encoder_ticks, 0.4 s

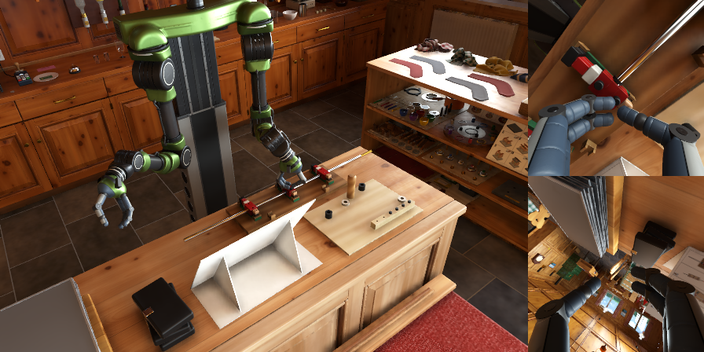R joints 50 -10 136 0 -38 -144, 435 -556 1146, 77 -32 -55, -9 80 -60, 41, tips 0 -30 145, 12 29 147, -12 29 147. L joints -25 -9 124 -36 -95 -124, 413 134 941, 0 0 -100, 76 65 -1, 3, tips 0 10 129, 12 -10 131, -12 -9 130. Torso joints 689. Base. Camera 1503 -664 1967, -69 43 -58, 56 83 -6
2615,1933,3599,2053,1612,405,41,0,-30,145,12,29,147,-12,29,147,1761,1951,3454,1640,967,639,3,0,10,129,12,-10,131,-12,-9,130,689,0,0,2048

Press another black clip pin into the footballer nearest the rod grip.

2614,1932,3598,2052,1614,405,41,0,-30,146,12,28,147,-12,28,147,1762,1960,3475,1639,944,620,20,0,19,130,12,-18,130,-12,-18,130,690,0,0,2048
